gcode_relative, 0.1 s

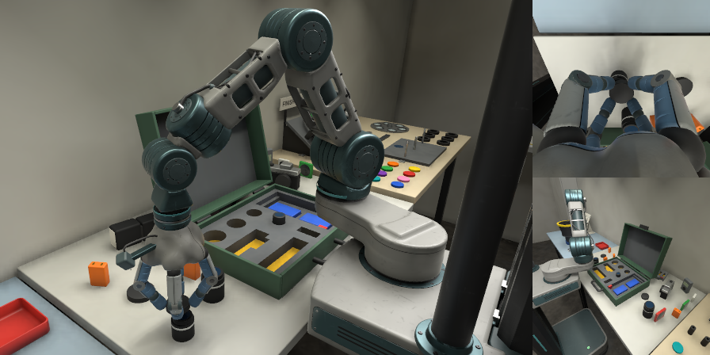R 363 284 80, 0 -1 -100, 70 -71 0, 37, tips 0 -28 156, 28 0 157, 0 28 157, -28 0 157. Base. Camera -91 680 563, 53 -76 -38, -81 -58 4

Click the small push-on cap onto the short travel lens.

G91 G1 X-0.6 Y0.7 Z-1.3 A0.0 B0.0 C0.0 S22.8
